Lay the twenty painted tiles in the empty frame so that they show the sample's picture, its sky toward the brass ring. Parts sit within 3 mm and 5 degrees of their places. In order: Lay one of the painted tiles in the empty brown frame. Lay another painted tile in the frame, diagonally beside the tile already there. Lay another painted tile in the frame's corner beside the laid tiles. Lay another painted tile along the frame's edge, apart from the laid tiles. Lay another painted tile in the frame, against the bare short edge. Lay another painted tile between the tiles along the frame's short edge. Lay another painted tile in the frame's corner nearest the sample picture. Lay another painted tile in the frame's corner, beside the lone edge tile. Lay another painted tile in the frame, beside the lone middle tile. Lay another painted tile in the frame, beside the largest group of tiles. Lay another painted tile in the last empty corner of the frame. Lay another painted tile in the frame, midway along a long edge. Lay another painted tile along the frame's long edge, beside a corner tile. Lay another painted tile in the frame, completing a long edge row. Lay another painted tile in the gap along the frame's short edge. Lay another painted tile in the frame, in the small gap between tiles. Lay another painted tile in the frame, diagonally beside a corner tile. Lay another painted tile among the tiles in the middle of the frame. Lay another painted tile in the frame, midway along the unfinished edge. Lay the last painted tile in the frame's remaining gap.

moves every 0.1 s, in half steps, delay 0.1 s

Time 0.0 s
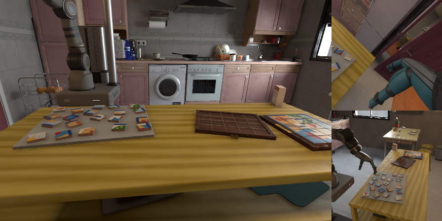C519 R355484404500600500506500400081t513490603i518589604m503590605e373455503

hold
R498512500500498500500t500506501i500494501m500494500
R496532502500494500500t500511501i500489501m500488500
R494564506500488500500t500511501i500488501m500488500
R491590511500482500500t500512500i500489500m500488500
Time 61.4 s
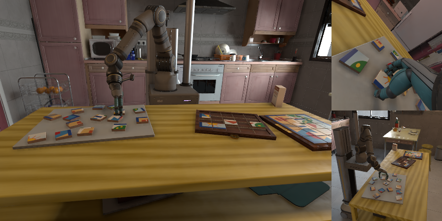C519 R453561426500600499523499403051t512507605i518571605m503571605e487462490

Rt501504500i500498500m500499500
Rt501506500i500498500m500500499
Rt501507499i500498499m500500499
R502500500
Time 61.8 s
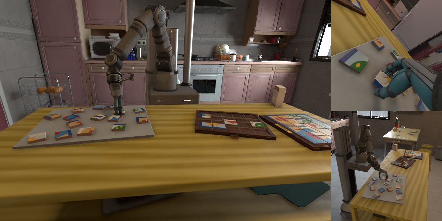C519 R453561426500600499523499403043t512510605i518566606m503567605e487463490

R502488500m500498500
R504472498500498500500
R513462487500492500500t500504500i500496500
R528460474502484500500
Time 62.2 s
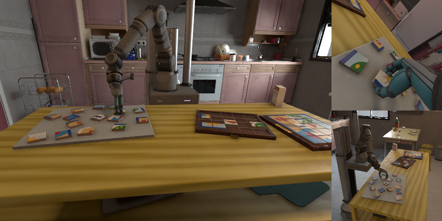C519 R453559426500600499524499403041t513512604i518566605m503566605e488461492

R555460460502472502500
R583462454502462502500
R609474458502456502500
R626488466504454500500
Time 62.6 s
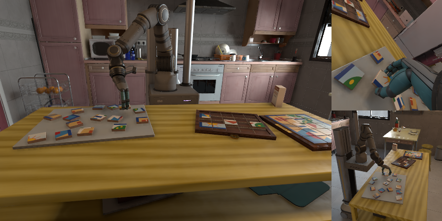C519 R464552419499600500541500409041t513512605i518565605m503566605e492460492

R633496476504452500500
R635500484502452502500
R636500490502452502500
R636500492502452502500
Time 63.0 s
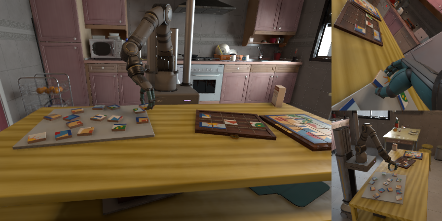C519 R489551415498600502566503425041t513512605i518565605m503566605e496460491

R635500488502450502500e535508479
R635500482502448502500
R635502476502448502500
R630504472502450502500
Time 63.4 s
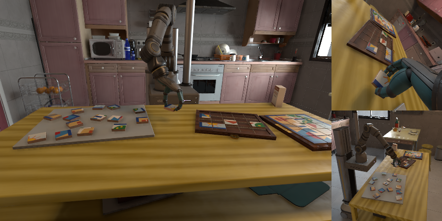C519 R517551412495600502588505454041t513512605i518565605m503566605e503462487

R618514473500454502500
R602524476500460500500
R575528484500472500500
R549524488500480500500
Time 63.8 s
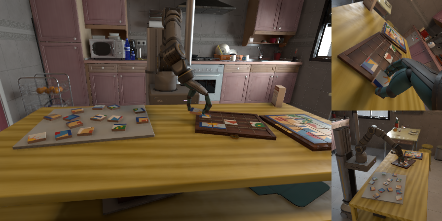C519 R536555408493600502597507478041t513512605i518565605m503566605e508469478

R524518494
R510514497
hold
R498504500
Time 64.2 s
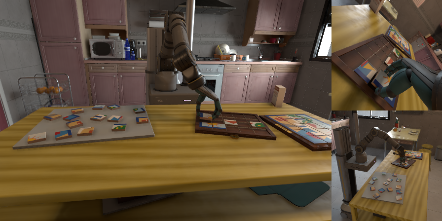C519 R540558407493600501598507483041t513512605i518565605m503566605e509471476

hold
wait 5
R498498500
hold
hold
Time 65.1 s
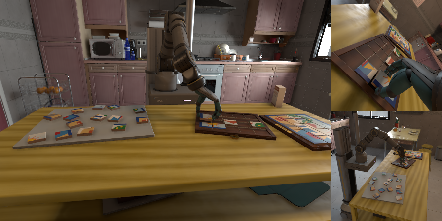C519 R540558407493600501598507482041t513512605i518565605m503566605e509471476

hold
R498504500498500498500
R498510500496500496500
R498514500
R498512500498500498500
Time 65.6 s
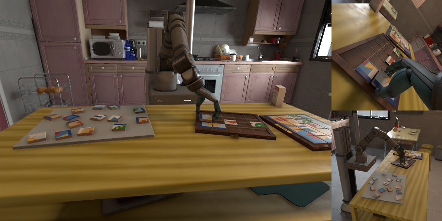C519 R539560407495600499598505482041t513512605i518565605m503566605e509471476

R498508500
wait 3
R500500500t500503500i500499500m500499500
Rt499500500i500499500m500499500
R500502500t500499500i500501500m500501500
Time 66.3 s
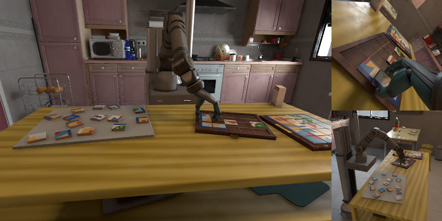C519 R539561407495600499598505482042t513511605i518565605m503566605e508471475

Rt500498500i500502500m500502500
R500498498t500498500i500503500m500503500
R500492498t500497500i500504500m500504500
R498480500i500504500
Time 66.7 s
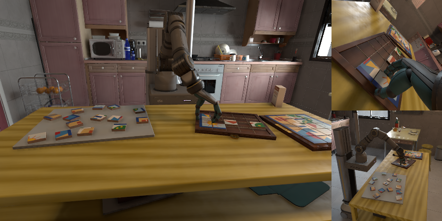C519 R540560407495600499598505482047t512509605i518568605m503569605e508471475

R496468500
R482464499500498498500
R464466499500494498500
R432468499500488498500
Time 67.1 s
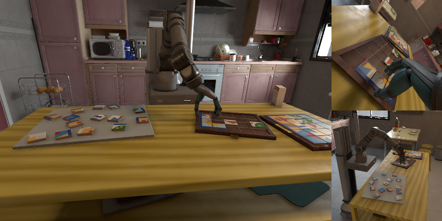C519 R536554407496600499599504484050t512508605i518571605m503570605e507470477

R408470499500482498500
R388480499502478496500
R378492499502478496500
R372500500502478496500e460526475
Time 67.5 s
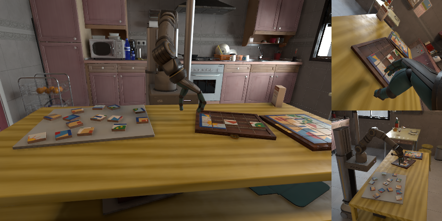C519 R518551407498600499600502496050t512508605i518571605m503570605e500470476

R372500500502476498500
R374500500502476498500
R376500500502476498500
R384510499502480498500
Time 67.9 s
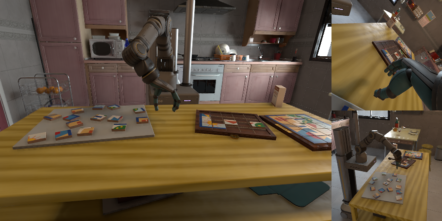C519 R495551406500600499599500511050t512508605i518571605m503570605e492477470

R402520500502482498500
R428524500502486498500
R452522500
R474518498500496500500
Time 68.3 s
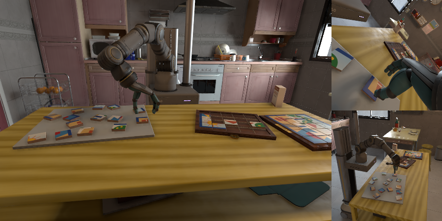C519 R480555406502600500598498520050t512508605i518571605m503570605e484485466

R490516499
hold
hold
hold
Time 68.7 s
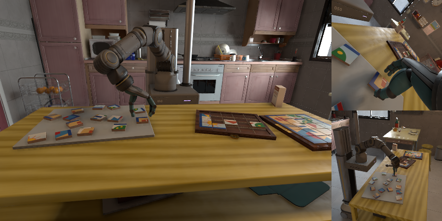C519 R479557406501600500598499521050t512508605i518571605m503570605e483487465

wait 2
R500514500
R502528502
R502530502
R502520500
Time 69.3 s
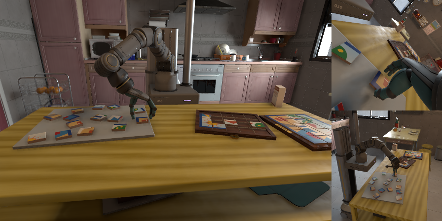C519 R479560406501600500598499521050t512508605i518571605m503570605e483488465

R500508500500500502500
hold
hold
R500502500t500503500i500497500m500497500
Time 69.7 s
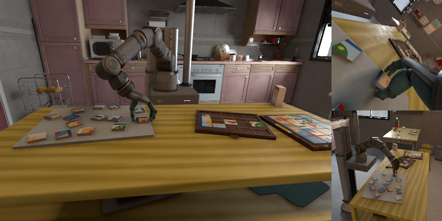C519 R479562406500600500598500521050t512508605i518571605m503570605e484488465

R500504500t500508500i500492500m500492500
Rt500510500i500495500m500495500
Ri500495500m500495500
R500504500t500499500i500499500m501500500
R500502500t501502500i500497500m500498500
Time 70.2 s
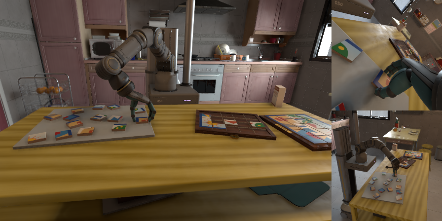C519 R479561406500600500598500521042t512511605i518565605m503565605e484488465

R500488500
R502472500500502498500t500505499m500497499
R518462503500510498500i500497499
R539462505500520500500
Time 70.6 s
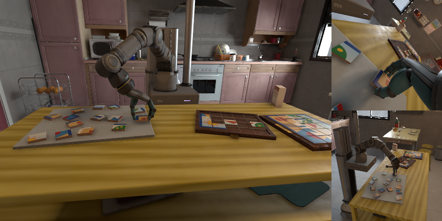C519 R480558406501600500598499519041t513511605i518564605m503564605e484486466

R571460509500536502500m500498500
R597460511500550502500t500505500
R619470513500560502500e565418563
R631486508500566502500
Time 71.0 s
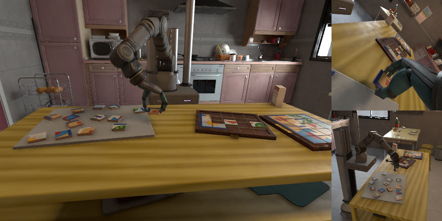C519 R496551408499600500600501491041t512511605i518564605m503564605e492472475

R634496494500570502500
R633500480502570502500
R632498468502566502500
R634500464500564502500
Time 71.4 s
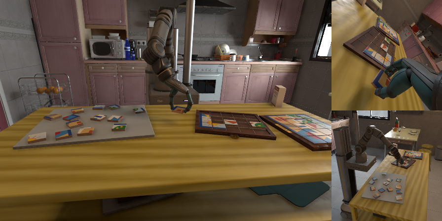C519 R520551406498600502586503450041t512511605i518564605m503564605e503465483

R634498470500562502500
R637500481500560502500
R636498500500558502500
R636500518500558502500
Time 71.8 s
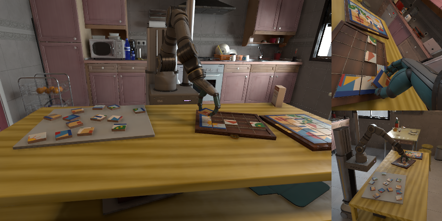C519 R545551402497600504561505421041t512511605i518564605m503564605e515465487

R629500538500562500500e613512562
R625500555502564500500
R619498567502568500500
R614498569500568500500
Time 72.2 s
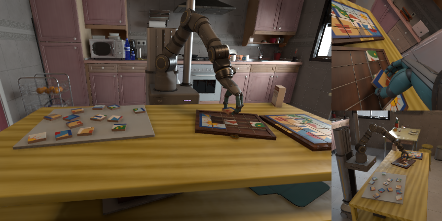C519 R568552411499600507525507404041t512511605i518564605m503564605e536468499

R605506558498564500500
R593520541500558500500
R572526525502544500500
R549526512502530500500
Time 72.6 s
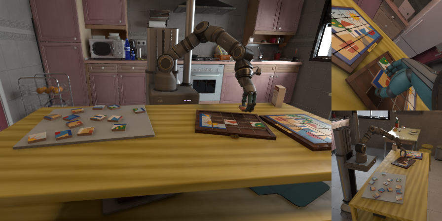C519 R585554420500600507489507401041t512511605i518564605m503564605e553482511

R527520506500516500500
R510516501
R500510500
hold
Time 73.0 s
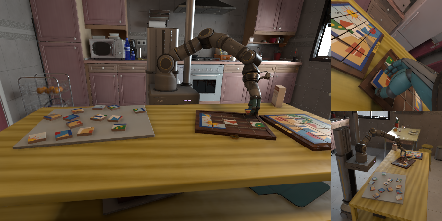C519 R589558421501600507482507402041t512511605i518564605m503564605e557486511

hold
hold
R500504498500498502500
R500510498500496504500
R500514498
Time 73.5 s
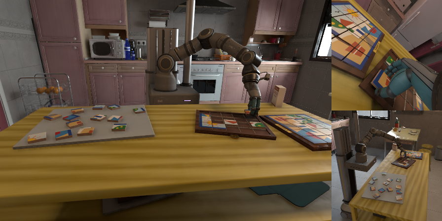C519 R589559421499600507483506402041t512511605i518564605m503564605e557487511

R498512498
R498508498
hold
hold
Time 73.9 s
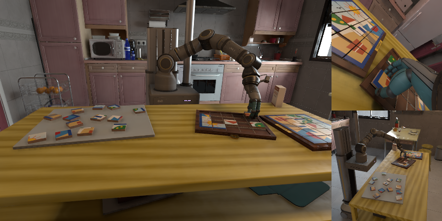C519 R589561421499600507484506402041t512511605i518564605m503564605e557487511

hold
R498500500t500504499i500498500
R498502500498500502500t500501500i500499500m500499500
Rt500499500i500501500m500501500
Rt500499500i500501500m500502500
